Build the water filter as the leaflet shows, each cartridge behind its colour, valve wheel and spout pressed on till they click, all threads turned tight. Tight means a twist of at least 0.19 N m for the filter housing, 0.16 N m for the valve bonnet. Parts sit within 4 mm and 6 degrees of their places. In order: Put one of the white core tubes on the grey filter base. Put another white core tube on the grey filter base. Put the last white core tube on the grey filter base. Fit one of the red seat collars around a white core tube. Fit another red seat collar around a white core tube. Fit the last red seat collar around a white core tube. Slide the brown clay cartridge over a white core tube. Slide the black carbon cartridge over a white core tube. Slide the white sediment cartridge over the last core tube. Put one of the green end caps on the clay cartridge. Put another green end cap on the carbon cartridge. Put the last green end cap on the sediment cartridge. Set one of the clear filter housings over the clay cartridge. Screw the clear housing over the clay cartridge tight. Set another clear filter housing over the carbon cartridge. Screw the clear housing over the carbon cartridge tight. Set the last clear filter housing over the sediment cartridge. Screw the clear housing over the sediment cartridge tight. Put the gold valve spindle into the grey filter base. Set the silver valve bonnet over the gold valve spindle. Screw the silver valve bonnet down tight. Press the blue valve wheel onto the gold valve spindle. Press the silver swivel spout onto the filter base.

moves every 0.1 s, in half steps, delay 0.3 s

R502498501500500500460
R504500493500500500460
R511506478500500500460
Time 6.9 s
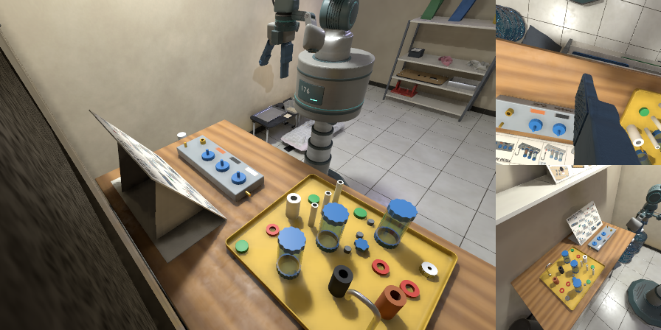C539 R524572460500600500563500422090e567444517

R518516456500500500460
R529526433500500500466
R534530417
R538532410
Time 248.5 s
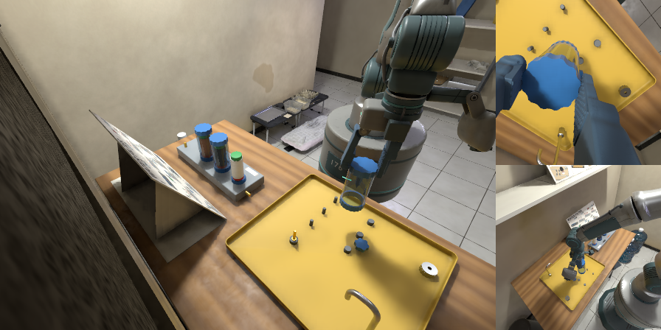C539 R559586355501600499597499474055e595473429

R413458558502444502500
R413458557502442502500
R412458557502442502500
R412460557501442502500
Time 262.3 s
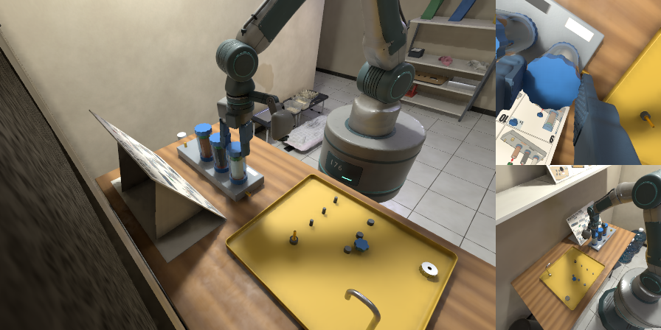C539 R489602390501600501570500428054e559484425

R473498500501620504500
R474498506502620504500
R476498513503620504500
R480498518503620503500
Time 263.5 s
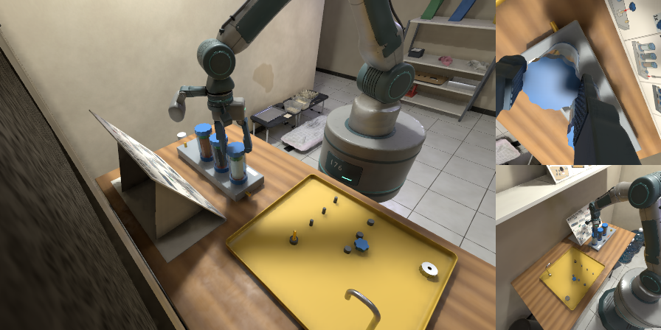C539 R477603397500600499404500528054e554487427

R510498507501540499500
R506498502
hold
hold
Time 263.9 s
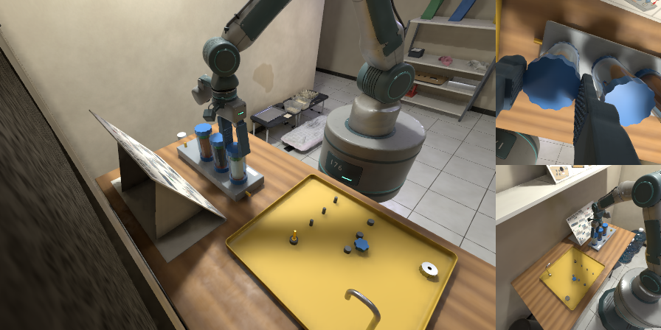C539 R480603400499600499439500579054e555485429

R503498500501500498510
R502498501501496498508
R496498499501474498500
R491498496501448498500
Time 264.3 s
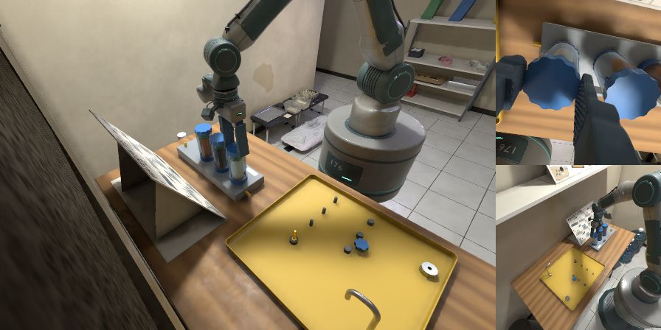C539 R480603400499600499441500581054e555485429

R487498484500416500500
R487496474500392500500
R492496469500382500500
R499496468498380501500
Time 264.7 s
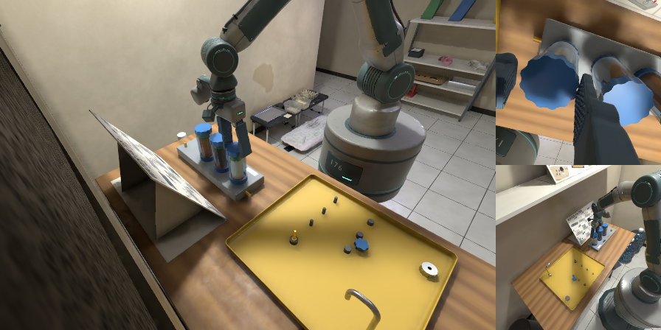C539 R478603400501600500422501563062e553487428

R507498469498380500500
R514496471498380502500
R521498473499380502500
R524496477500380500500
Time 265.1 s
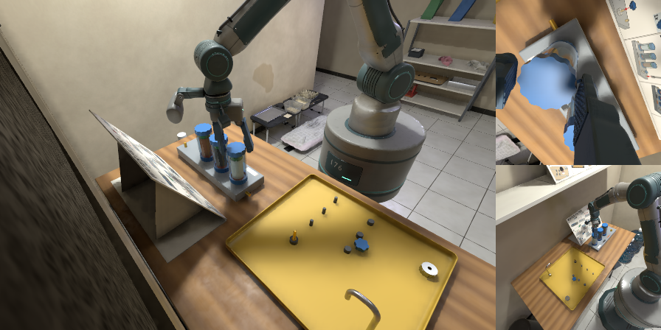C539 R477603394501600500401501483062e552488425

R529496483500380500500
R532498489499380498500
R534498498499380498500
R535498503500380498500
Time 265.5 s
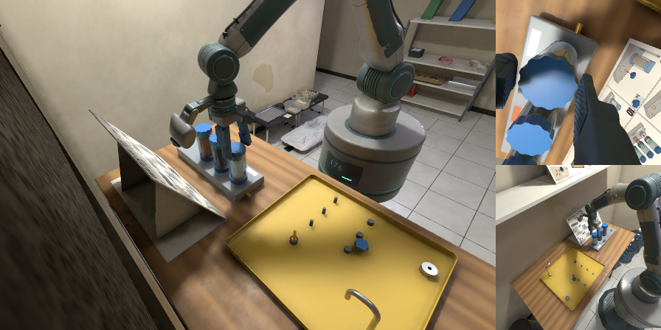C539 R480603388500600501450500414062e555487423

R534498511498378500500
R531498516498378500500
R524496523501380498500
R520498527501380498500
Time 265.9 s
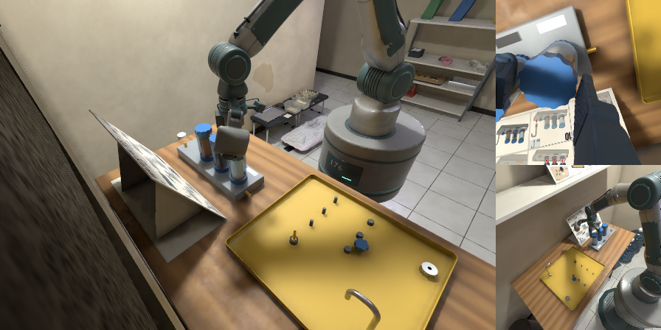C539 R487603388500600500534500406062e559484424

R513498530500380500500
R508498531500380500500
R499498533502380500500
R494498532502380500500
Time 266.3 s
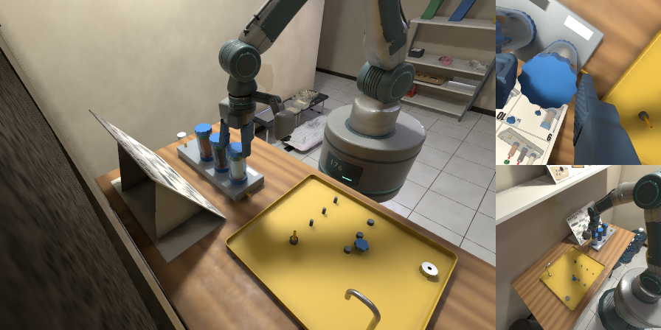C539 R491603392500600499594500467062e562482427

R487498530502380500500
R482496525500380500500
R476496519500380500500
R472498513501384502500
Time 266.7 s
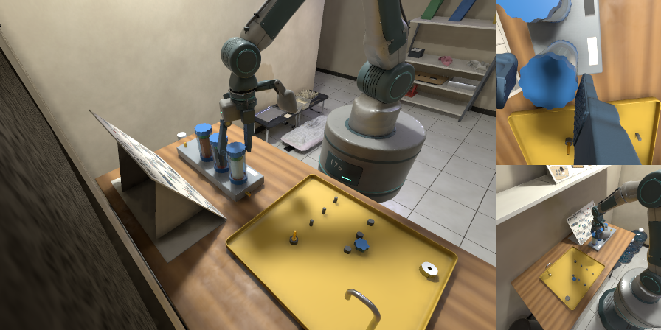C539 R491603399500600499586500551062e562482430

R476498506501402502500
R484498502502428501500
R494496501500462502500
R500498500500486500500
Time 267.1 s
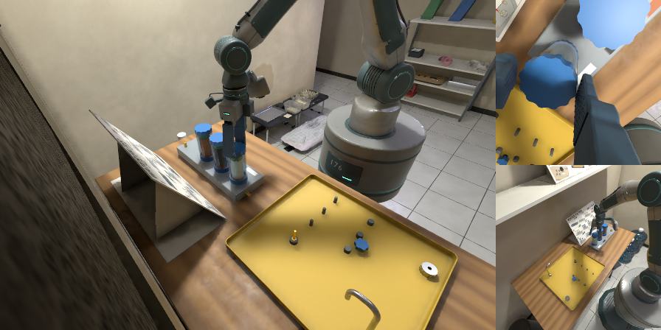C539 R485603403501600499519501598062e558483430

hold
hold
R504498496500502502482
R505496492
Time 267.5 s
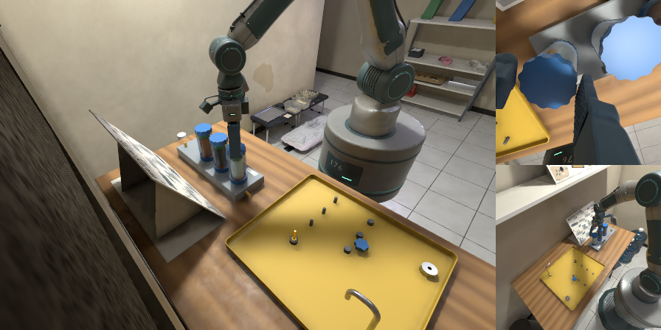C539 R483603403501600500493501600062e557484430

hold
R502498498500504500500
R508498499500526500500
R514498499500552500500
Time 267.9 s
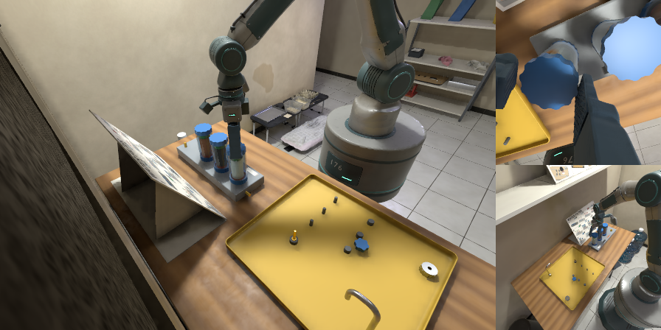C539 R484603402500600500494500600055e558484430

R520498496500584500500
R527498491500608500500
R527498486500620500500
R524498480500622500500
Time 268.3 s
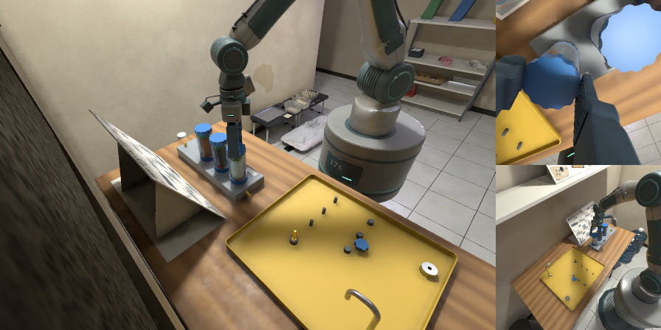C539 R485603402500600500519500598054e559483430

R519498476499620498500
R512498474498620499500
R506498472496620498500
R501498472496620499500
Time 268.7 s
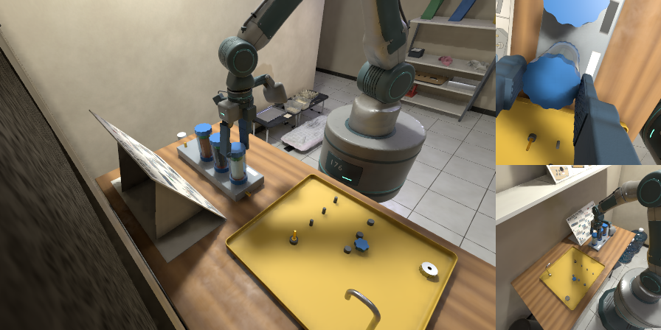C539 R490603399499600501587500549054e562482428

R495498472496620502500
R489498474499620502500
R483498479497620504500
R480498482498620504500
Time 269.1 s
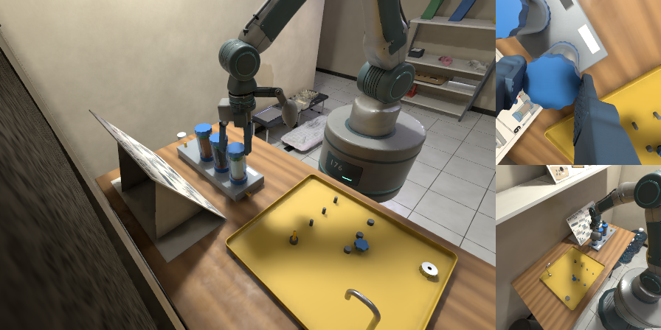C539 R491603393501600501594499465054e560483426

R476498489499620504500
R474498494500620504500
R473498500501620504500
R476498506502616504500
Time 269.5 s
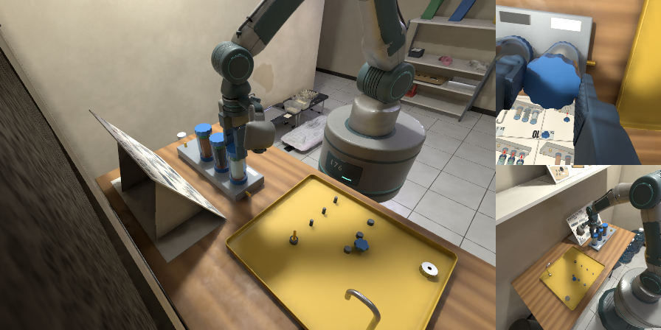C539 R487603389502600500533499406054e557486424

R483498508503588504500
R490498507503558503500
R494498506503542501500
R495498506503540500500
